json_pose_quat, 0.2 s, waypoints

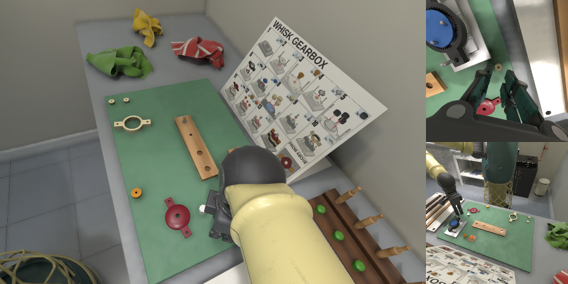R 651 -327 882, 1 0 -100, -86 -51 0, 26. Base. Camera 498 -362 1361, 49 35 -80, 70 -71 12
{"arm": {"position": [0.651, -0.327, 0.882], "rotation": [0.002, -0.869, 0.495, -0.002], "gripper": 0.026}, "base": [0.000, 0.000, 0.000]}

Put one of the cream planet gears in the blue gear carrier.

{"arm": {"position": [0.650, -0.328, 0.875], "rotation": [0.002, -0.868, 0.496, -0.002]}}
